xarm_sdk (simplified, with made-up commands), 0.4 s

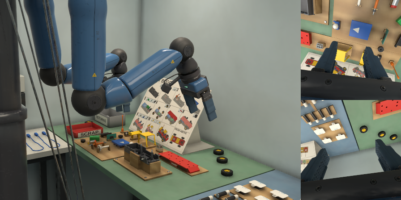R 440 -265 270, 39 -5 -92, 11 99 -1, 94. L 441 236 168, 0 -19 -98, 0 98 -19, 53. Base. Camera -414 -1189 595, 56 80 -23, 82 -57 2
right.set_servo_cartesian([439.6, -265.2, 269.7, -179.6, 23.4, 173.7])
right.set_gripper_position(850)
left.set_servo_cartesian([441.0, 236.0, 167.6, -169.3, 0.0, 180.0])
left.set_gripper_position(476)
base.move(0.0, 0.0, 0.0)

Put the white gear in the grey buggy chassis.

right.set_servo_cartesian([439.3, -281.6, 294.4, -179.7, 30.2, 172.1])
left.set_servo_cartesian([373.9, 226.1, 102.2, -159.8, 0.3, 179.6])
left.set_gripper_position(253)
base.move(0.0, 0.2, 0.0)
